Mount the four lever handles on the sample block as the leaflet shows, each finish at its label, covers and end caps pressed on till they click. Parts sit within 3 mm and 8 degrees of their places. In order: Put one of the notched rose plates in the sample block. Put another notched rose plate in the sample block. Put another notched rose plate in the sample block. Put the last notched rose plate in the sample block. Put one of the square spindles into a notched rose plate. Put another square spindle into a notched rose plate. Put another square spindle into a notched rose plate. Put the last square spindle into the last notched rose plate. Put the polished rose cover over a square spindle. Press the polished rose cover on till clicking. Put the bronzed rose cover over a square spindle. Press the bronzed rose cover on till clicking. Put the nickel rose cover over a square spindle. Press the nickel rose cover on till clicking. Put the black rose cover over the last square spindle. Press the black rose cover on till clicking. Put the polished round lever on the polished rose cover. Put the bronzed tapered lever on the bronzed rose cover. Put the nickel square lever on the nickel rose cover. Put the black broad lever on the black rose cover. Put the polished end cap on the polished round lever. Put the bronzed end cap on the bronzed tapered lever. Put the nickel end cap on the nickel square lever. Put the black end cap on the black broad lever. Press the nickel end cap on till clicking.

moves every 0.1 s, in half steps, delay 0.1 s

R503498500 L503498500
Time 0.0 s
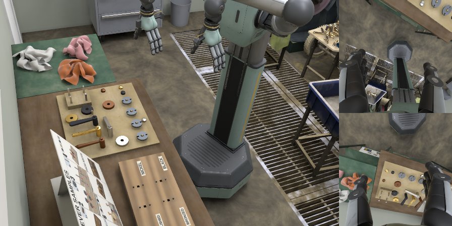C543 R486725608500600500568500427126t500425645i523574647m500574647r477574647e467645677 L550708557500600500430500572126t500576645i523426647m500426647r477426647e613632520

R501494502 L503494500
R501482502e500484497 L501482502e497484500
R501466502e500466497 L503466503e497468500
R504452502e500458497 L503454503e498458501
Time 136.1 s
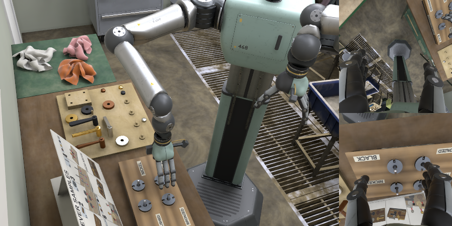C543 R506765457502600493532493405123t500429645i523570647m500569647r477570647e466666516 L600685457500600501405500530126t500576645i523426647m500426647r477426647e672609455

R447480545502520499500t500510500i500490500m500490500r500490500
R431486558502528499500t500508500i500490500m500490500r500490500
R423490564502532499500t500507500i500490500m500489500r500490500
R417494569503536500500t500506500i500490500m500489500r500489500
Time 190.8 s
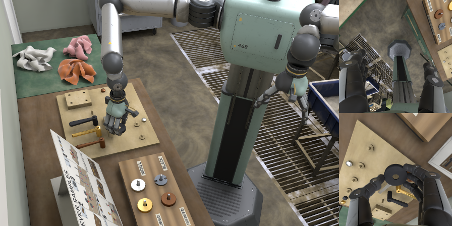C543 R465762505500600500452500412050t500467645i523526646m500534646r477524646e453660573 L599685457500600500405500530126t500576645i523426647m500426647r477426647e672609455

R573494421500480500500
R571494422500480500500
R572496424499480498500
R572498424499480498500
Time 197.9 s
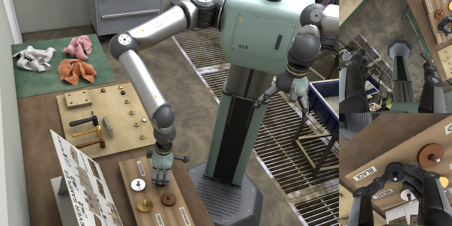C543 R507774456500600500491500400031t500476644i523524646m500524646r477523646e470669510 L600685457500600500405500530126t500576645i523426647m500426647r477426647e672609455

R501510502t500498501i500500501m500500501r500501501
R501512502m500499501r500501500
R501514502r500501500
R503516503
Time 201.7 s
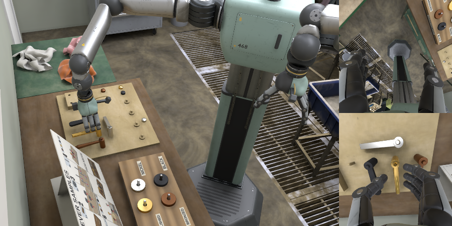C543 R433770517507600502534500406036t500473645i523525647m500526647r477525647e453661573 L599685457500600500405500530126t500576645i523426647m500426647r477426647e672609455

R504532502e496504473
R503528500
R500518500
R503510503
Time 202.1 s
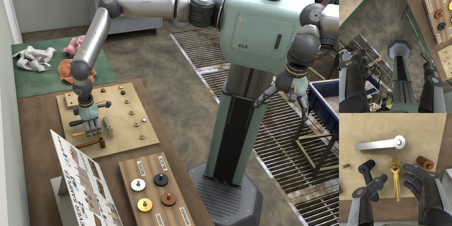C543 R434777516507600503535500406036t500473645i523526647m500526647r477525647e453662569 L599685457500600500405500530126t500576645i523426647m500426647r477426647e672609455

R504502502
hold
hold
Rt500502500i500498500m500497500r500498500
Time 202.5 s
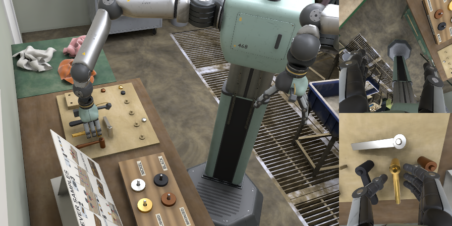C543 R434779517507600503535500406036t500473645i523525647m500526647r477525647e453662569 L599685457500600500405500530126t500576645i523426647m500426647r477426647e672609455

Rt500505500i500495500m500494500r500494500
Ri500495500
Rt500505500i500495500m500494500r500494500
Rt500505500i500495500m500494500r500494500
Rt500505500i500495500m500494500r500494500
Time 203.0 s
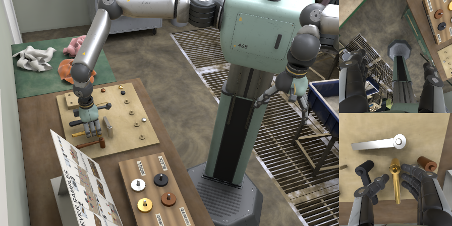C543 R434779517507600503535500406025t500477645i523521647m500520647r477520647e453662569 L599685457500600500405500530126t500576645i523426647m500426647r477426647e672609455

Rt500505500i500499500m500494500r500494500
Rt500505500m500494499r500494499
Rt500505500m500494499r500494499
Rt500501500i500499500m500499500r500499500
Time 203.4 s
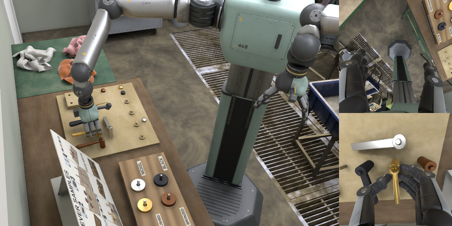C543 R434779516507600503535500406014t500482645i523519647m500514647r477513647e453662569 L599685457500600500405500530126t500576645i523426647m500426647r477426647e672609455

Rt500508497i500494498m500495498r500496498
Rt500516492i500490496m500490496r500491496
Rt500522488i500487495m500487494r500487494
R501498502t500521490i500488496r500488495
Rm500487495
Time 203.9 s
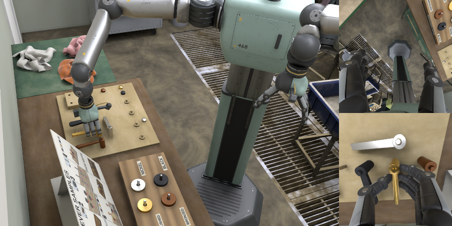C543 R434779517508600503535500406010t500485644i523517646m500512646r477512646e453662569 L599685457500600500405500530126t500576645i523426647m500426647r477426647e672609455

Rr500488495
hold
R501496502
R501486502
R503470500
R507448497
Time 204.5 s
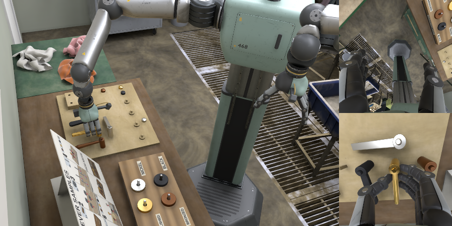C543 R434778517508600503535500406010t500485644i523517646m500512647r477512646e453662569 L599685457500600500405500530126t500576645i523426647m500426647r477426647e672609455

R518432488498498501500
R542436463498484501500
R566444439498468501500
R575458424498460501500
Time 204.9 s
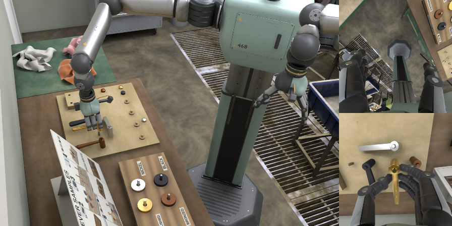C543 R438767513507600502539499408010t500485644i523517646m500512647r477512646e453660572 L599685458500600500405500530126t500576645i523426647m500426647r477426647e672609455

R575466421497458500500
R576472419497458500500e498488430
R574474420496456501500e501486425
R571476420496456501500e505488419
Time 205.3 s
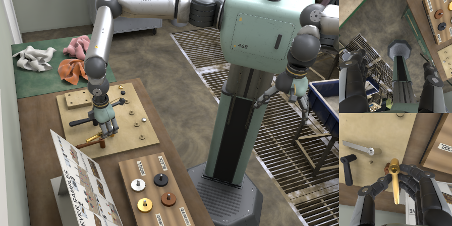C543 R453760496506600502565498424010t500485644i523517646m500512647r477512646e453658561 L599685457500600501405500530126t500576645i523426647m500426647r477426647e672609455

R572478417497456500500e510492410
R568480415497456500500e516492408
R565482412496456501500e523490407
R564484410497456503500e529488402
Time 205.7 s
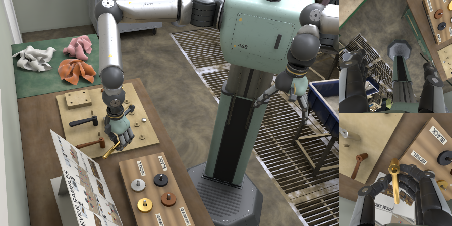C543 R468755477504600502587497451010t500485644i523517646m500512647r477512646e455656542 L599685457500600500405500530126t500576645i523426647m500426647r477426647e672609455

R561484407497454503500
R559486407497454503500
R556490407497456503500
R553492406497456503500
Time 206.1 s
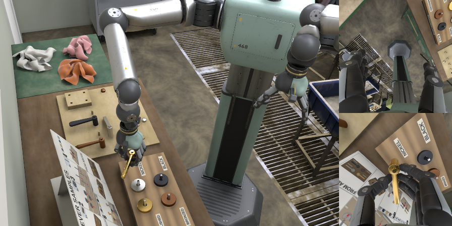C543 R480753457502600501599498483010t500485644i523517646m500512647r477512646e462654522 L599685457501600500405500530126t500576645i523426647m500426647r477426647e672609455

R550494403497454503500
R546500401498454501500
R543506407498458501500e589504410 Le500502500
R534516427497470503500e579510429
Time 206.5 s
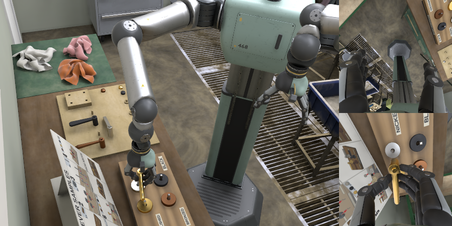C543 R490753435501600501598499518010t500485644i523517646m500512647r477512646e477654501 L599685457500600500405500530126t500576645i523426647m500426647r477426647e672609455

R523520448497484503500e562520450 Le497504497
R508524478e536520471
R500522497e516522487
R498508504e505512493
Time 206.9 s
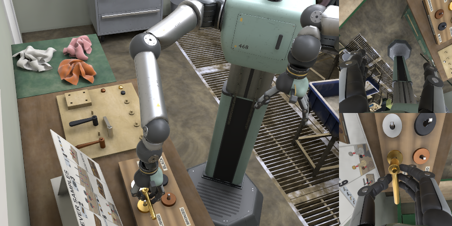C543 R496758422500600501595500532010t500485644i523517646m500512647r477512646e489657490 L600686457500600501405500530126t500576645i523426647m500426647r477426647e672609454

R501508507e505510493
hold
hold
hold
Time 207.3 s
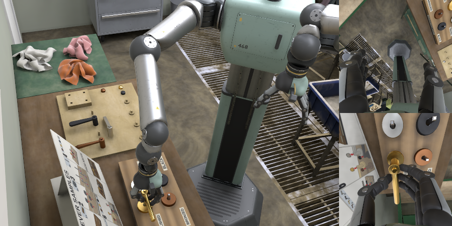C543 R495761422500600500595500532010t500485644i523517646m500512647r477512646e489658490 L599685457500600500405500530126t500576645i523426647m500426647r477426647e672609455

hold
hold
hold
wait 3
R504498502500496500500
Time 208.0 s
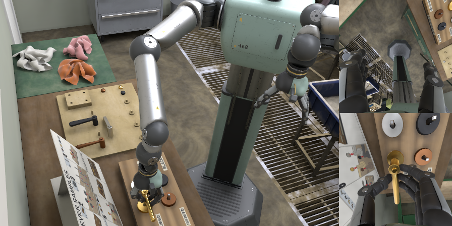C543 R495760422500600500595500532010t500485644i523517646m500512647r477512646e489658490 L600685457500600500405500530126t500576645i523426647m500426647r477426647e672609454

R507502502500494500500
R507502502
R503502503
R500508503
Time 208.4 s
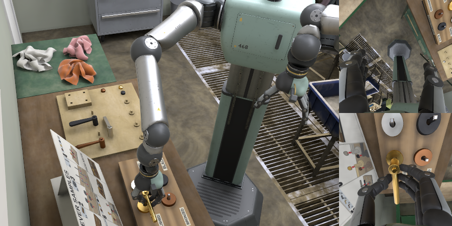C543 R496761422500600500594500534010t500485644i523517646m500512647r477512646e490659490 L600685457500600501405500530126t500576645i523426647m500426647r477426647e672609454

R501512504m500486494
R503506503
hold
hold
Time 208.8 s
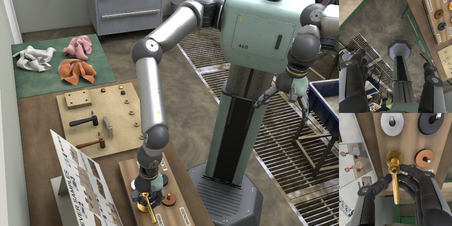C543 R496764422500600500594500534010t500485644i523517646m500512647r477512646e491660489 L600685457500600501405500530126t500576645i523426647m500426647r477426647e672609454

hold
hold
R501504504
R501512504
R500516503
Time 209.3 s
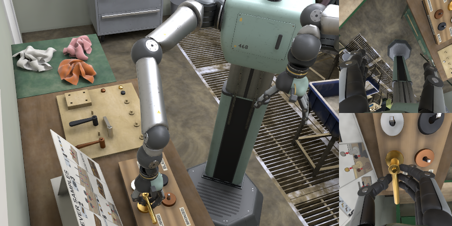C543 R496764422500600500594500534010t500485644i523517646m500512647r477512646e491661489 L600685457500600500405500530126t500576645i523426647m500426647r477426647e672609454

R501512502
R503508503
R503504503
hold
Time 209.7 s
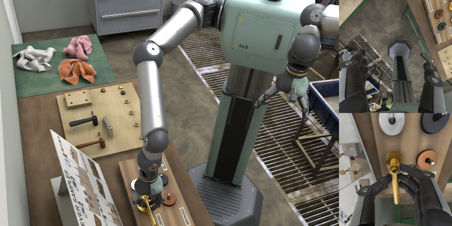C543 R496768422500600500594500534010t500485644i523517646m500512647r477512646e492663489 L600685457500600501405500530126t500576645i523426647m500426647r477426647e672609454

hold
hold
R501498504t500510496i500494498m500493497r500494498
Rt500501500i500499500m500499500r500499500
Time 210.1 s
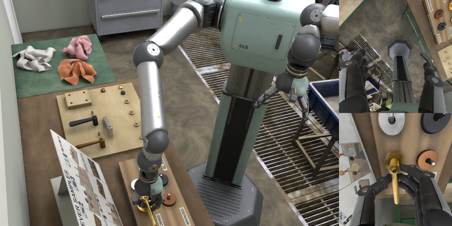C543 R496768422500600500594500534010t500485644i523517646m500512647r477512646e492663489 L600685457500600500405500530126t500576645i523426647m500426647r477426647e672609454

Rt500499500i500501500m500501500r500501500
hold
R500498503t500500499i500501500m500501500r500501500
Rt500500499i500501500m500501500
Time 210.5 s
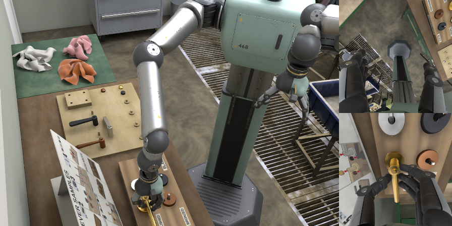C543 R496768422500600500594500534014t500482645i523518647m500514647r477514647e492663489 L600685457500600500405500530126t500576645i523426647m500426647r477426647e672609454

Rt500496500i500505500m500505500r500505500
Rt500490500i500508500m500510499r500510499
Rt500491501i500506500
Rt500495501i500503500m500506500r500506500
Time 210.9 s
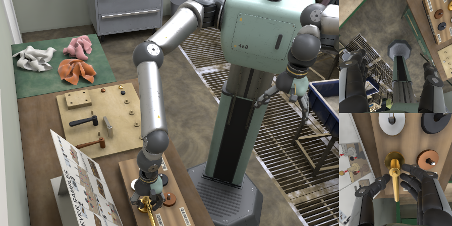C543 R496768422500600500594500534025t500477644i523524647m500520647r477520646e492663489 L600685457500600500405500530126t500576645i523426647m500426647r477426647e672609454

Ri500499500
Ri500499500
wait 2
R503484503t500499500i500501500m500502500r500502500
R501470507
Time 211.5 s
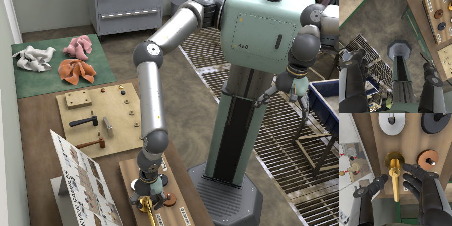C543 R496768422500600500594500534032t500474645i523524647m500524647r477524647e492663489 L600685457500600501405500530126t500576645i523426647m500426647r477426647e672609454

R492462525500508500500m500501500
R482466551500518500500
R472474577500534497500
R461488595502548496500
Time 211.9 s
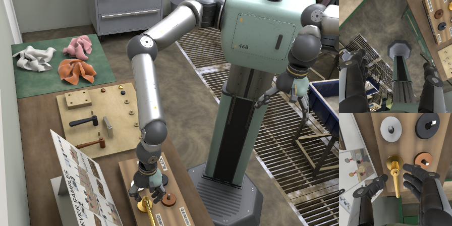C543 R494762427500600500596500528035t500473645i523525647m500525647r477525647e485659494 L600685457500600501405500530126t500576645i523426647m500426647r477426647e672609454

R453496602503554497500e429500580
R451500598503554497500e437500579
R448502595503554497500
R447504591502552499500
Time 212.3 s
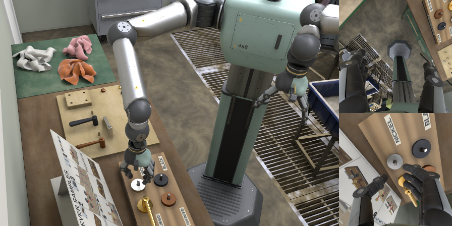C543 R485761448502600501599498490035t500473645i523525647m500525647r477526647e468658512 L599685457500600501405500530126t500576645i523426647m500426647r477426647e672609455

R442506590502554499500
R438504589503554497500
R435506585503552497500
R432508585503550497500
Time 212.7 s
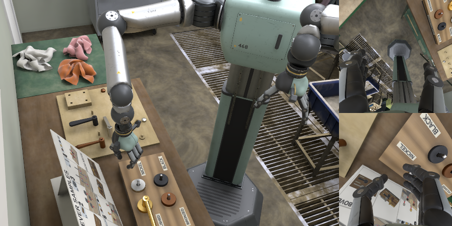C543 R472762467503600501587497451035t500473645i523525647m500525647r477526647e458660532 L599685457500600501405500530126t500576645i523426647m500426647r477426647e672609454

R431508581504550499500
R427510579504550499500
R425512576504550499500e491498556
R427514572504546499500
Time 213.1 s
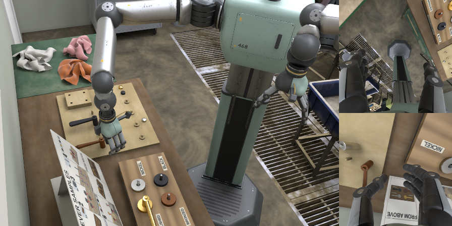C543 R457764485506600502562498422035t500473645i523525647m500525647r477526647e453661550 L599685457500600500405500530126t500576645i523426647m500426647r477426647e672609454

R440512556503538500500
R453512543501528502500
R470510527501514502500
R481508518
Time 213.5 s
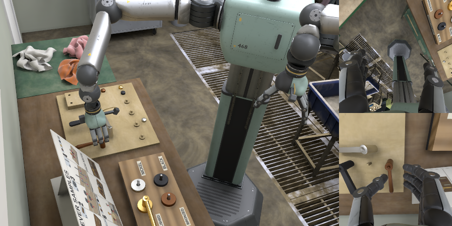C543 R443768498507600502537499407035t500473645i523525647m500525647r477526647e453661559 L599685457500600500405500530126t500576645i523426647m500426647r477426647e672609455

R492506509
hold
R501500502
hold
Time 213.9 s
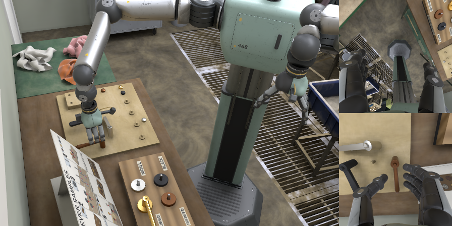C543 R440770500507600502535500406035t500473645i523525647m500525647r477526647e453661560 L599685457500600501405500530126t500576645i523426647m500426647r477426647e672609455

hold
R504498502
R504500502
R503516503
R503530503498500501500
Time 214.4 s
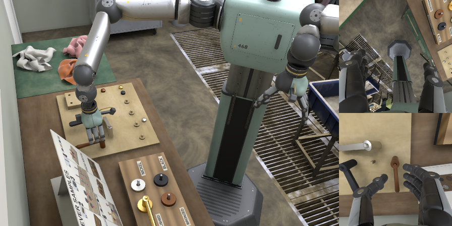C543 R440770500506600502535500406035t500473645i523525647m500525647r477526647e453662560 L599685457500600500405500530126t500576645i523426647m500426647r477426647e672609455

R503534503
R503530503
R503520500
R503510500
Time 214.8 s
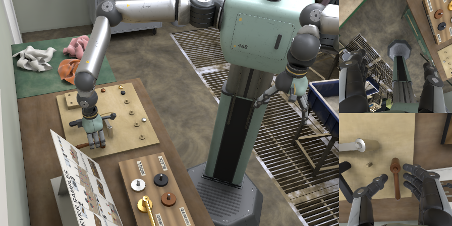C543 R440778501506600502535500406035t500473645i523525647m500525647r477526647e453664558 L599685457500600500405500530126t500576645i523426647m500426647r477426647e672609455

R503502500
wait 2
Rt500503500i500498500m500498500r500498500
Rt500506500i500495500m500495500r500495500
Ri500495500m500495500
